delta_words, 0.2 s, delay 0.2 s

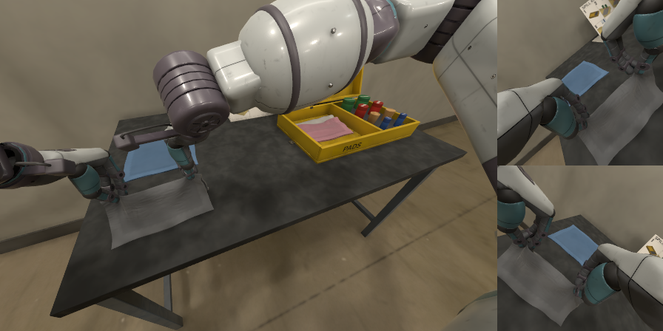R -156 310 320, 1 100 0, -55 1 83, 0, tips 24 49 152, 29 68 154, 8 62 155. L -325 324 254, 0 100 1, 17 1 -98, 0, tips 26 -51 152, 38 -67 155, 6 -63 152. Base. Head -22 42. Camera 433, 0 67 74, 100 0 0

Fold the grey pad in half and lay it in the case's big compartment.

R right 6 up 36 away 10 tipaway 0t502529487i499481491m499488493 L right 7 up 47 away 8 tipaway 0t500470486i491521490m501507496 B500500500 E500500
